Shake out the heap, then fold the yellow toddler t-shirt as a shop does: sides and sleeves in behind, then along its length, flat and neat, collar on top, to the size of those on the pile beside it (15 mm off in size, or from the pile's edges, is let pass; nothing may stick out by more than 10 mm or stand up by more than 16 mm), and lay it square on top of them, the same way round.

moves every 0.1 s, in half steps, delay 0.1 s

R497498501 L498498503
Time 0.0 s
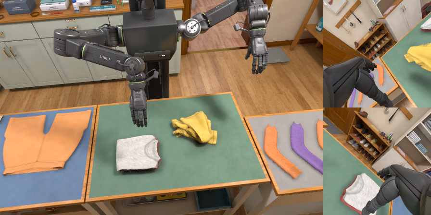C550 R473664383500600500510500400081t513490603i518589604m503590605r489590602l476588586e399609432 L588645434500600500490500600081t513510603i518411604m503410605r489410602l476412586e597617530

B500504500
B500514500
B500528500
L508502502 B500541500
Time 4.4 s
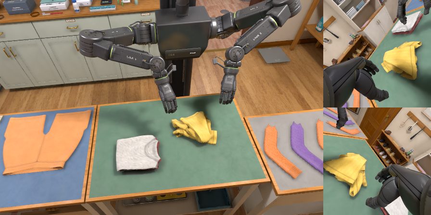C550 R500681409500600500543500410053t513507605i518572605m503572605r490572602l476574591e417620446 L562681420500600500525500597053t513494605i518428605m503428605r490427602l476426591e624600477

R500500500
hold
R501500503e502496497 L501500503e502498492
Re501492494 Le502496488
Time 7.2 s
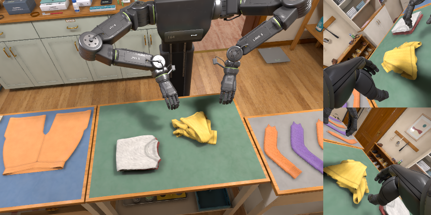C550 R504686415513596475544472415041t513514604i518567605m503568605r490568602l476570591e418620440 L562681420500600500525500597053t513494605i518428605m503428605r490427602l476426591e626593463

R523554520463494480500e506608522
R523560517462496481500e504612530
R522566514462496481500e509612537
R525580509469496482500e518612542
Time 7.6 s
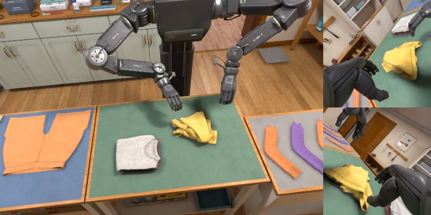C550 R509695417525586455541449425044t513511604i518567605m503568605r490568602l476570591e419637443 L562681420500600500525500597053t513494605i518428605m503428605r490427602l476426591e626593463

R524590502476498486500e529600534
R516570500486500492500
R509538500493500496500
hold
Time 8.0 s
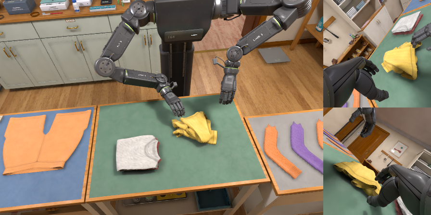C550 R513708417531577444538436433044t513511604i518567605m503568605r490568602l476570591e423654449 L562681420500600500525500597053t513494605i518428605m503428605r490427602l476426591e626593463

hold
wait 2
L504498500498498499500
L517496498498496499500
L537490495497492496500
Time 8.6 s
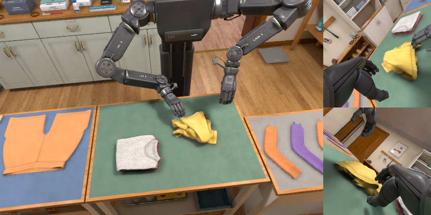C550 R513708417532577444537436433044t513511604i518567605m503568605r490568602l476570591e423655449 L562681420500600500525500597053t513494605i518428605m503428605r490427602l476426591e626593463

L557484493497486494500e517482530
L577478493495480493500e521474544
L593474493493474492500e527472554
L607470498493470492500e533476569
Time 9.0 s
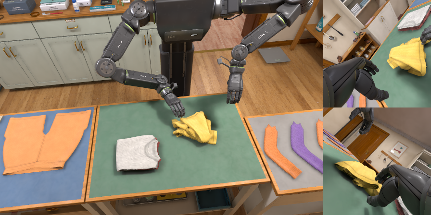C550 R513708417532577444537436433044t513511604i518567605m503568605r490568602l476570591e423655449 L571679418503600498518501598053t513494605i518428605m503428605r490427602l476426591e629590469

L616466505494466494500e537480582
L621466513494462499500e539486595
L618470522494458503500e540500600
L609478531494458506500e539516602
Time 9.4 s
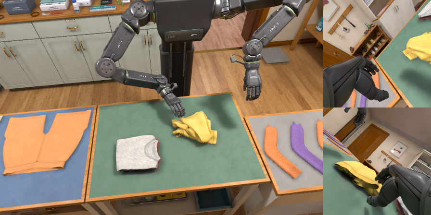C550 R513708417532577444537436433044t513511604i518567605m503568605r490568602l476570591e423655449 L591673418506600495498505600053t513494605i518428605m503428605r490427602l476426591e636587483

L591488537495460513500e536536600
L570502539496464519500e535554597
L546514537498468524500e532572586
L522528531499476527500e526590569
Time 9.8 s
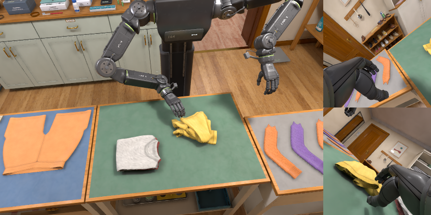C550 R513708417532577444537436433044t513511604i518567605m503568605r490568602l476570591e423655449 L607671424499600492474507596053t513494605i518428605m503428605r490427602l476426591e643592502

L496542520501484528500e521606548
L468554508502496526500e517622528
L440558496503506524500e506628501
L413556484502518522500e499620472
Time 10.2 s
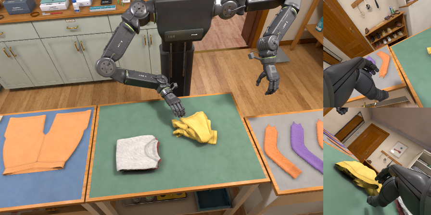C550 R513708417532577444537436433044t513511604i518567605m503568605r490568602l476570591e423655449 L608677428484598491462502593053t513494605i518428605m503428605r490427602l476426591e647609512

L392550476500528516500e492606449
L374538471499538511500e483588424
L362530472500544504500e476574407
L365520475498546499500e473550400
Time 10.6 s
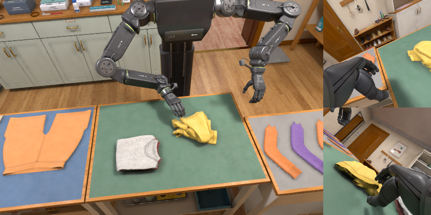C550 R513708417532577444537436433044t513511604i518567605m503568605r490568602l476570591e423655449 L591687424472596495476498597053t513494605i518428605m503428605r490427602l476426591e646629505

L372512479496548491500e469532396
L385506484494548485500e466512396
L401504488494548483500e464494400
L419504494493544480500e466480410
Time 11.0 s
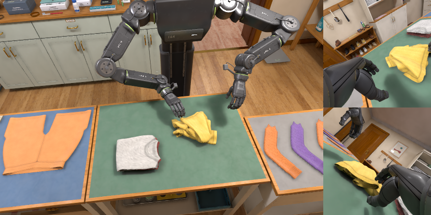C550 R513708417532577444537436433044t513511604i518567605m503568605r490568602l476570591e423655449 L568690419475597502505500600053t513494605i518428605m503428605r490427602l476426591e641636487

L436502496494540478500e467472420
L452500496493534476500e468468430
L465500497494528478500e474470444
L476500498495522481500e477472455
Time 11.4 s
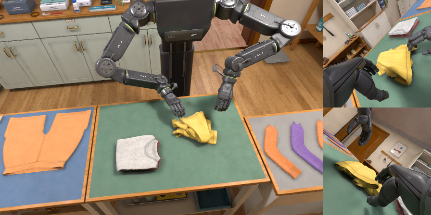C550 R513708417532577444537436433044t513511604i518567605m503568605r490568602l476570591e423655449 L556691418489599503530501595053t513494605i518428605m503428605r490427602l476426591e635632472

L485500498496516486500e482476467
L491498500497510489500e489482478
L497498501498506495500
L499498502
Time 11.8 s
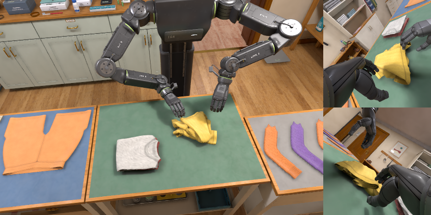C550 R513708417532577444537436433044t513511604i518567605m503568605r490568602l476570591e423655449 L553691417499600500540500592053t513494605i518428605m503428605r490427602l476426591e632628466

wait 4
L498498503
hold
hold
hold
R493490508505500503500 L488526505500486500500t500497500i500504500m500504500r500504500l500505500
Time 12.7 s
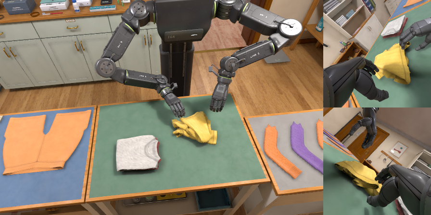C550 R513708417532577444537436433044t513511604i518567605m503568605r490568602l476570591e423655449 L553691417500600500541500591053t513494605i518428605m503428605r490427602l476426591e631627465

R484482512510500506500 L476554507500472500500t500491500i500510500m500509500r500509500l500511500
R474472513516500509500 L467572509500464500500t500489500i500511500m500511500r500511500l500506500
R467468509517500510500 L468572508498462499500t500491500i500505500m500505500r500505500l500506500
R461460504522498514500 L476566507498466499500t500497500i500503500m500504500r500504500e455558477
